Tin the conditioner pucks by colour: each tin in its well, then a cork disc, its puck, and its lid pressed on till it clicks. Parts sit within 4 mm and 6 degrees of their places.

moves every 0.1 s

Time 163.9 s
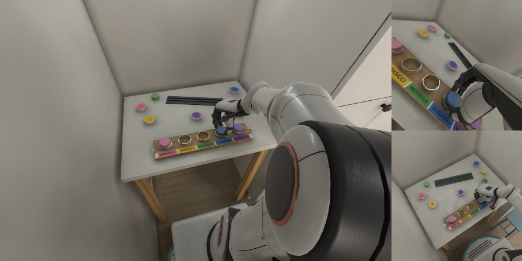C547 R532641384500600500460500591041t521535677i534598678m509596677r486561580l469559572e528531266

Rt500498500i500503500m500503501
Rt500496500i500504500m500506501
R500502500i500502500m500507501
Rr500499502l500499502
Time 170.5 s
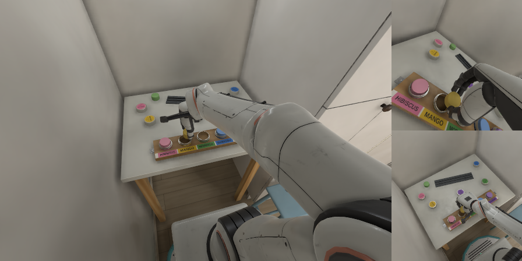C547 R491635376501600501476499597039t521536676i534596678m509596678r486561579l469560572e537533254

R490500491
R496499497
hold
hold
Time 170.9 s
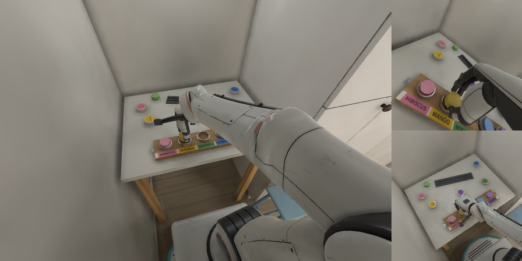C547 R488635373500600500476500597039t521536676i534596678m509596678r486561579l469560572e538533254

hold
hold
hold
R501501500
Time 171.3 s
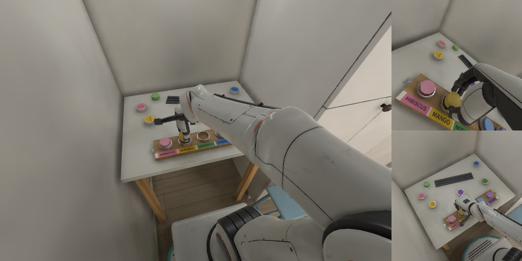C547 R488635373500600500476500597039t521536676i534596678m509596678r486561579l469560572e538533254

R501501501
hold
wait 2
R501501500
R501504499
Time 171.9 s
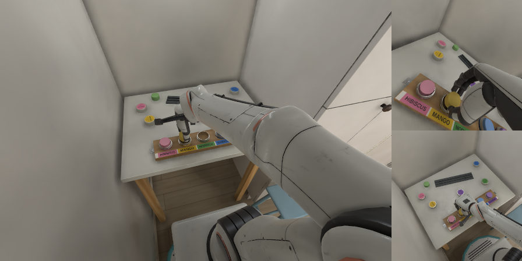C547 R488636374500600500476500597039t521536676i534596678m509596678r486561579l469560572e538533254

R500508499
R500510500t501505499i499498500m500498500
R501509500t500502500i500499500m500499500
R501507500t500499500i500501500m500501500
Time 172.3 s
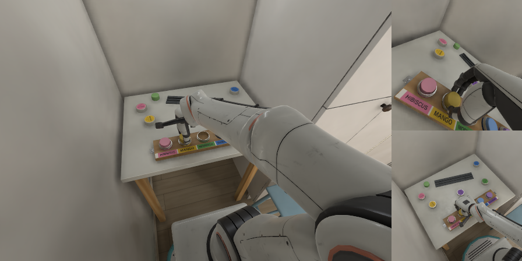C547 R488640374500600500476500597040t521535676i534597678m509596678r486561579l469560572e537533256

R501504500t500498500
Rt500498500i500502500m500502500
Rt500498500i500503500m500503500
Rt500497500i500504500m500505500r500499501l500499501
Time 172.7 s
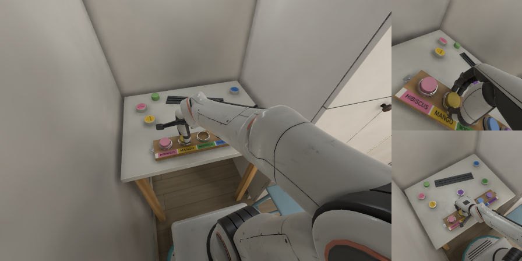C547 R489641374500600500476500597044t521533677i534599678m509598678r486561579l469560572e537533256

Rt500498500r500498506l501498505
Ri500502500r500498505l500498504
R500498500t500498500i500502500m500502500r500498508l501497507
R500491500i500503500r500500505l500500505
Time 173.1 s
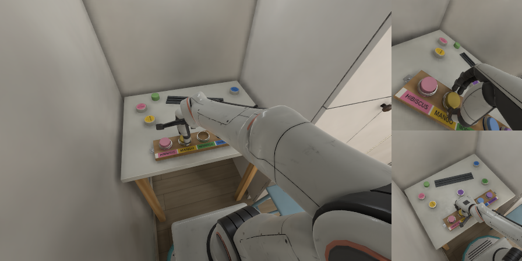C547 R489641374500600500476500597050t521531676i534602678m509602678r486559586l469557577e537533256

R499485502r500500505l500501504
R495486509500501500500r500500503l501500502
R490492519500503500500r500500503l501500502
R483497530500504500500r500499502
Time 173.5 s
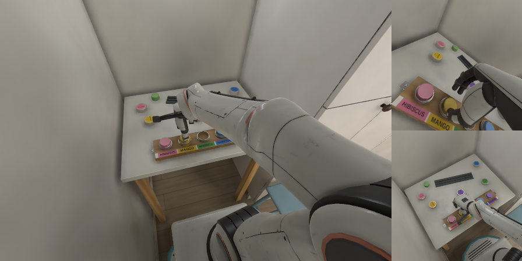C547 R487636377500600500478500597053t521529676i534604678m509604678r486558591l469557582e536532259

R478499540500506500500r500499502l500499502
R476499545500507500500
R475499546501507500500r500499501
R475499546502506500500l501499501
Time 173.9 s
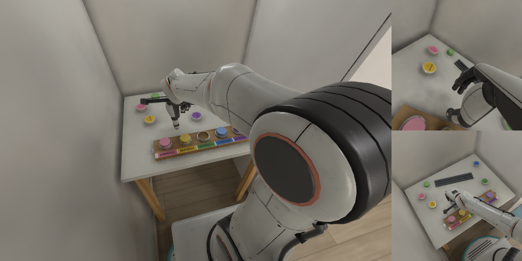C547 R476635396500600499488501599053t521529676i534604678m509604678r486557593l469556584e527531279

R474500546502506500500
R474499546502507500500
R475499546502507501500
R475499546502507501500
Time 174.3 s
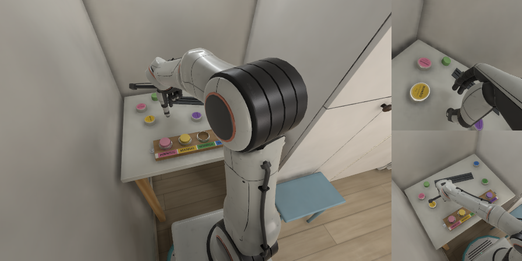C547 R465635417500600499498501600053t521529676i534604678m509604678r486557594l470555585e516536299

R475499545501507500500
R475499546502506500500
R475499547502506501500
R475499546502507501500
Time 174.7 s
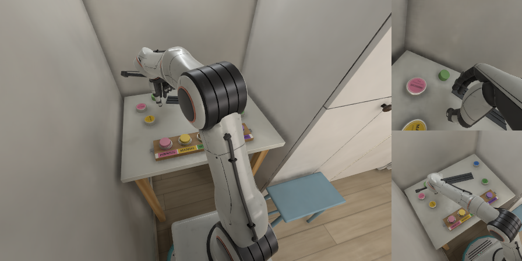C547 R454635437500600499507501600053t521529676i534604678m509604678r486557594l470555585e506546316

R475499545502507500500
R477505542502506500500
R480511537502505501500
R486513527501504501500
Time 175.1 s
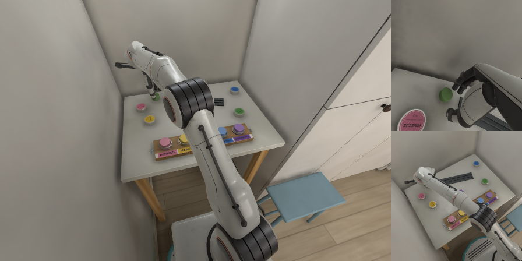C547 R444638455501600499517501599053t521529676i534604678m509604678r486557594l470555585e495564333

R492510516
R497504507502501500500
hold
R501498500
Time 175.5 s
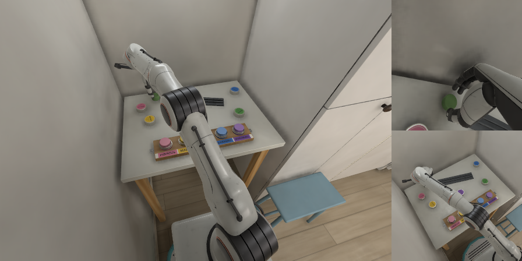C547 R442641459501600500519500598053t521529676i534604678m509604678r486557594l470555585e492571337

R501499500
hold
R501500499t501503500i499497500m499497500
R501506498t501508500i499491500m499495500
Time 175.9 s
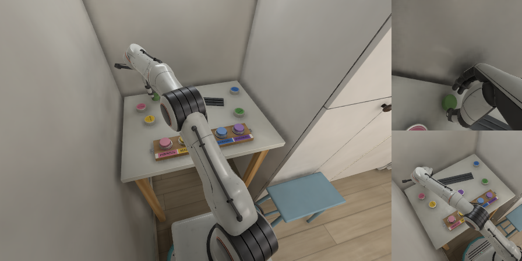C547 R441641460501600500519500598052t521530676i534604678m509603678r486557594l470555585e492571337

R502513498t500505500i500490500m500495500
R502514498t500504500i500495500m500495500
R502509499t500503500i500497500m500495500
R501504499t500502500i500498500m500499500
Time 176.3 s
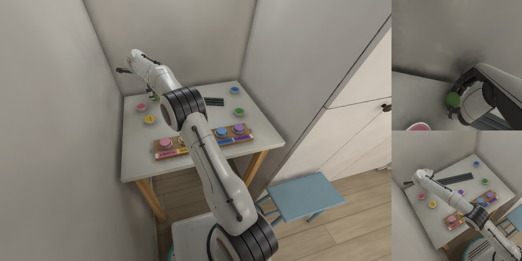C547 R442646459500600500519500598041t521535677i534596678m509596678r486557594l470555585e492571337

Rt501506499i499496499m500499499r500501497l500501497
Rt501507498r500500496l501501496
Rt501509498i499494499m500497499r500500496
R502499499r500500496l501501496
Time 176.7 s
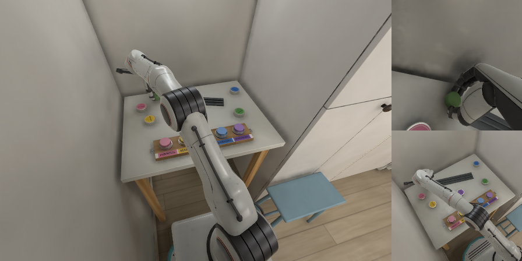C547 R441647459500600500519500598039t521536676i534596678m509596677r486557590l470556581e492571337

R504490496r500500496
R508480492r500500496l500501497
R517471482500498501500r499501496l500501497
R525471471500497500500
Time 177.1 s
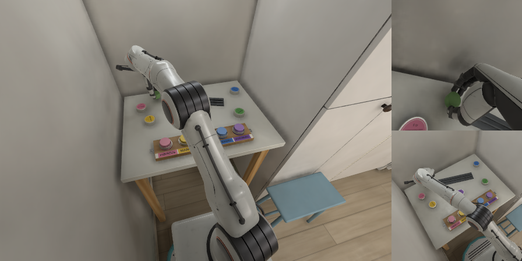C547 R445640455500600500518500598039t521536676i534596679m509596677r486557585l470557577e496563332

R532480463500497500500r500501496l500501497
R534492460499497500500
R536499459499497500500r500501497l500501497
R536500459499497500500
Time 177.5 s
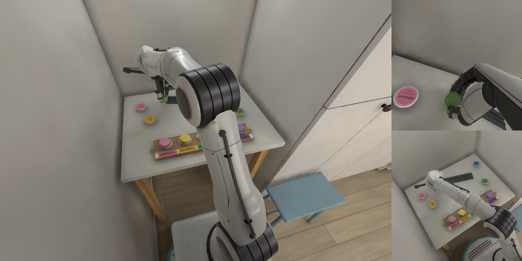C547 R459635439500600501513499599039t521536676i534596679m509596677r486558581l469559574e507545316

R536499459499497500500r499502498
R537499459499497499500
R537499459498498499500
R535499459498497500500
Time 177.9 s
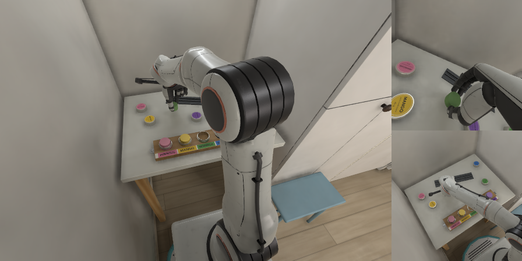C547 R474635421500600501509499600039t521536676i534596679m509596677r486560580l469559572e518535299

R535499459499497500500
R536499459499497499500
R536498459499497499500
R535498459498497500500
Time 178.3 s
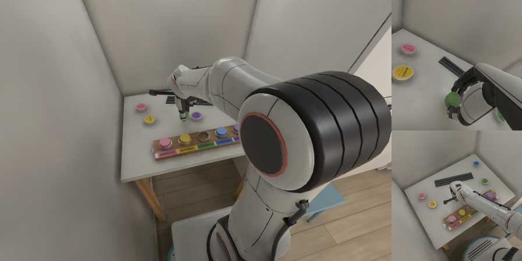C547 R489635403500600502504498600039t521536676i534596679m509596677r486560580l469559572e527531280

R536499459498497500500
R535499461499497499500
R532499463499497499500
R528499468
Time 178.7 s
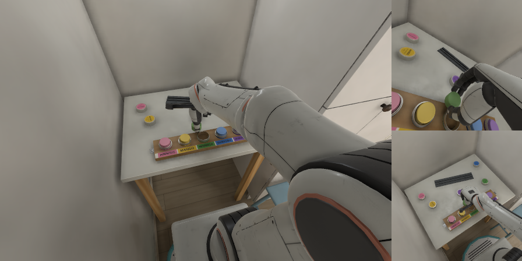C547 R503635386499600502499498600039t521536676i534596679m509596677r486560580l469559572e534532259

R521499477498498499500
R513499486
R506499494
Rt502507499m500499500r500501500
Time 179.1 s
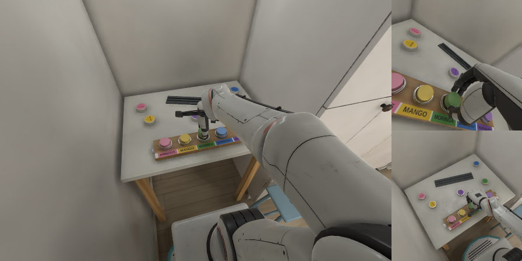C547 R510635378500600501498499600039t521536676i534596679m509596677r486560580l469559572e534534250

Rt502505499r500501501l501500501
Rr500500502l501499502
Rr500500502
R500502501t501506499l501499502
